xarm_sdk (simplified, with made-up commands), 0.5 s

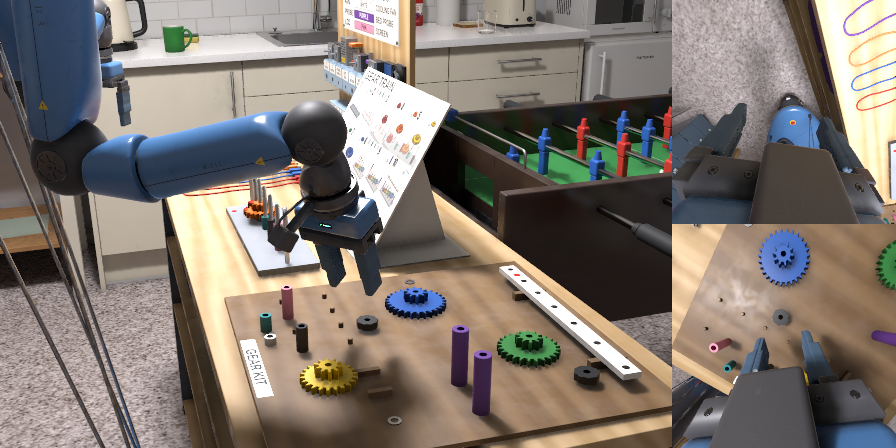R 348 -405 99, 32 13 -94, 37 -93 0, 45. L 349 538 154, 0 0 -100, 60 -80 1, 94. Base. Camera -214 -1207 524, 52 78 -34, 83 -56 -3
right.set_servo_cartesian([347.8, -404.8, 99.3, -179.9, -20.4, 21.9])
right.set_gripper_position(406)
left.set_servo_cartesian([349.4, 538.3, 153.9, 179.7, -0.1, 37.1])
left.set_gripper_position(850)
base.move(0.0, 0.0, 0.0)

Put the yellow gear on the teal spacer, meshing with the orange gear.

right.set_servo_cartesian([266.0, -470.8, 87.7, -180.0, -19.9, 26.1])
left.set_servo_cartesian([349.6, 538.3, 153.8, 179.8, -0.1, 37.1])
base.move(-0.1, -0.1, 0.0)
